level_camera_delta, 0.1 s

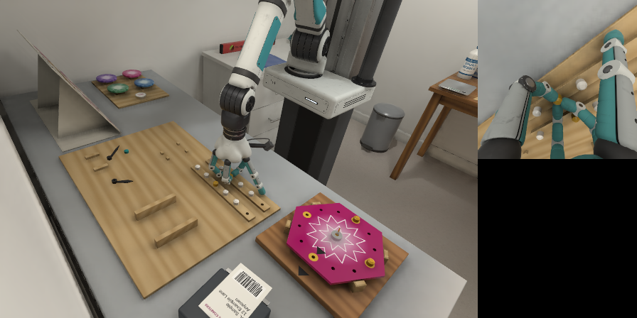R 22 559 648, 0 100 0, -78 0 -63, 10, tips 0 -12 132, 102 -33 138, 8 11 132, -7 11 132, -100 -33 140. Base. Camera 1378, 5 60 80, 100 -8 0

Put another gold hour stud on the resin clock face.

R500499500500500500490t500512490i497501502m493491492r506489491l504502503 B500500500
